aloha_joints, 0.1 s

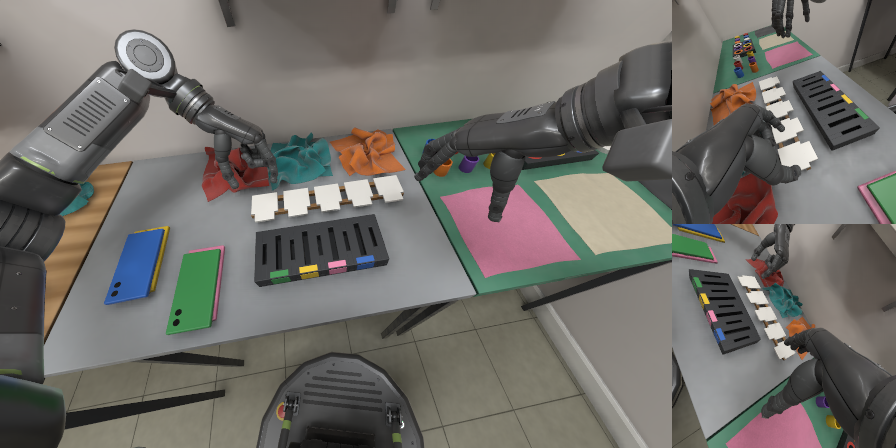R joints 95 53 -48 125 -89 86 -159, 436 -146 153, 0 0 -100, 65 76 0, 96, tips 15 -12 123, 21 106 124, 4 106 125, -13 107 122, -28 104 102. L joints 92 49 -62 83 120 -91 -30, 505 205 86, -39 -10 -91, -26 97 0, 41, tips 15 -8 124, 15 -85 125, 6 -44 74, -10 -40 66, -22 -39 60. Torso joints 130. Base. Head 5 42. Camera 200 7 407, 55 6 -83, 8 -100 -2
[1.613, 0.858, -1.088, 1.450, 2.099, -1.595, -0.518, 0.43, 0.015, -0.008, 0.124, 0.015, -0.085, 0.125, 0.006, -0.044, 0.074, -0.010, -0.040, 0.066, -0.022, -0.039, 0.060, 1.653, 0.933, -0.845, 2.187, -1.550, 1.508, -2.779, 1.00, 0.015, -0.012, 0.123, 0.021, 0.106, 0.124, 0.004, 0.106, 0.125, -0.013, 0.107, 0.122, -0.028, 0.104, 0.102, 0.130, 0.000, 0.000, 0.000, 0.087, 0.733]

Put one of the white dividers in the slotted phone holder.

[1.577, 0.864, -1.090, 1.457, 2.084, -1.573, -0.542, 0.42, 0.015, -0.009, 0.124, 0.015, -0.085, 0.125, 0.006, -0.044, 0.074, -0.010, -0.040, 0.066, -0.022, -0.039, 0.060, 1.653, 0.933, -0.845, 2.187, -1.550, 1.508, -2.779, 1.00, 0.015, -0.012, 0.123, 0.021, 0.106, 0.124, 0.004, 0.106, 0.125, -0.013, 0.107, 0.122, -0.028, 0.104, 0.102, 0.130, 0.000, 0.000, 0.000, 0.086, 0.732]
